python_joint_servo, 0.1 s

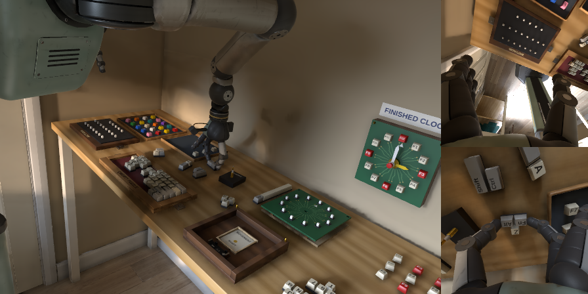R joints 91 24 -125 84 -54 4 90, 563 -166 846, 2 1 -100, 48 88 2, 41, tips 0 -31 145, 23 100 131, 0 28 147, -23 101 130. L joints -36 137 27 117 -55 24 -120, 476 321 1082, 0 0 -100, 0 -100 0, 126, tips 0 76 145, 23 -74 147, 0 -74 147, -23 -74 147. Torso joints 810. Base. Camera -318 -627 1317, 82 41 -39, 49 -86 12
right.servo_j([1.592, 0.411, -2.183, 1.467, -0.948, 0.062, 1.572])
right.gripper.move(0.041)
right.move_thumb(0.000, -0.031, 0.145)
right.move_index(0.023, 0.100, 0.131)
right.move_middle(0.000, 0.028, 0.147)
right.move_ring(-0.023, 0.101, 0.130)
left.servo_j([-0.637, 2.398, 0.473, 2.040, -0.969, 0.411, -2.087])
left.gripper.move(0.126)
left.move_thumb(0.000, 0.076, 0.145)
left.move_index(0.023, -0.074, 0.147)
left.move_middle(0.000, -0.074, 0.147)
left.move_ring(-0.023, -0.074, 0.147)
torso.move(0.810)
base.move(0.000, 0.000, 0.000)

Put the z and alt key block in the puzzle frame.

right.servo_j([1.591, 0.411, -2.183, 1.466, -0.947, 0.062, 1.571])
right.gripper.move(0.024)
right.move_thumb(0.000, -0.022, 0.143)
right.move_index(0.023, 0.099, 0.132)
right.move_middle(0.000, 0.017, 0.144)
right.move_ring(-0.023, 0.098, 0.134)
left.servo_j([-0.637, 2.398, 0.473, 2.039, -0.968, 0.411, -2.088])
